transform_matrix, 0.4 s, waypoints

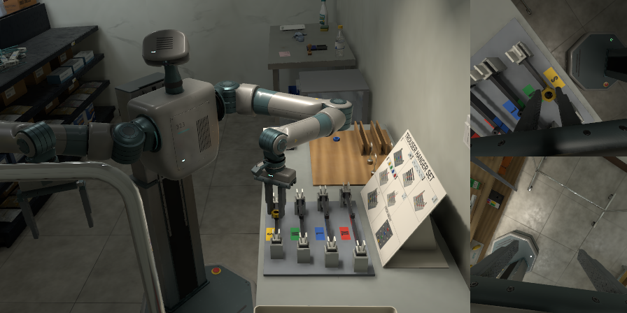R 221 -567 283, 0 0 -100, -54 -84 0, 128. L 469 17 105, -1 0 -100, -99 -14 1, 31. Base. Camera 1255 -946 974, -62 63 -47, 74 67 -8
right matrix: 0.843 -0.538 -0.001 0.221 -0.538 -0.843 -0.002 -0.567 0.000 0.003 -1.000 0.283; gripper: 0.128
left matrix: 0.137 -0.991 -0.006 0.469 -0.991 -0.137 -0.002 0.017 0.001 0.006 -1.000 0.105; gripper: 0.031
base: 0.000 0.000 0.000

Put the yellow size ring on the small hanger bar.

right matrix: 0.843 -0.538 0.002 0.221 -0.538 -0.843 0.002 -0.567 0.000 -0.003 -1.000 0.283
left matrix: 0.137 -0.991 -0.005 0.469 -0.991 -0.137 -0.002 0.017 0.001 0.006 -1.000 0.099; gripper: 0.000
